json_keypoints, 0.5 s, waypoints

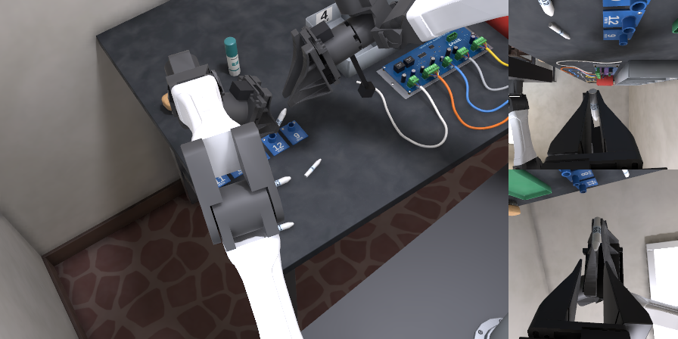R 471 -20 158, 25 92 -32, -91 33 24, 27. L 471 28 109, -17 -85 -50, 99 -13 -10, 9. Camera -61 392 963, 47 -28 -84, -61 -79 -8
{"right": {"points": [441.0, -129.7, 195.5, 492.6, -27.7, 152.0, 449.5, -12.0, 163.3]}, "left": {"points": [491.3, 129.8, 168.8, 485.3, 26.0, 107.1, 457.0, 29.8, 110.1]}}

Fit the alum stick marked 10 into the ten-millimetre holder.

{"right": {"points": [437.4, -115.5, 161.5, 487.8, -13.6, 116.4, 445.1, 2.1, 129.0]}, "left": {"points": [491.2, 129.7, 169.0, 482.9, 26.5, 107.2, 459.5, 29.7, 109.6]}}
